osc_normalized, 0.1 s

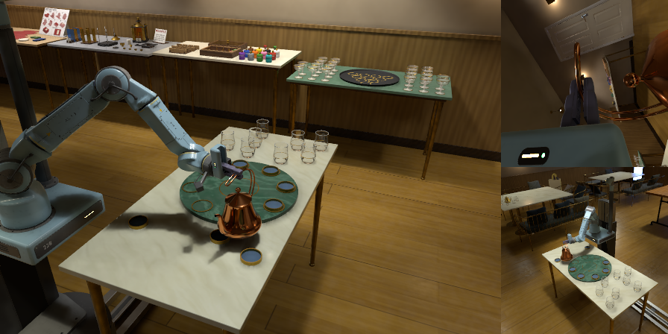R 701 249 242, 97 -23 0, 3 13 -99, 6. Base. Camera 1135 -706 827, -34 82 -47, 92 38 0

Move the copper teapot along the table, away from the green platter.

[-0.060, -0.052, 0.035, -0.006, 0.009, -0.095, 1.00, 0.000, 0.000, 0.000]
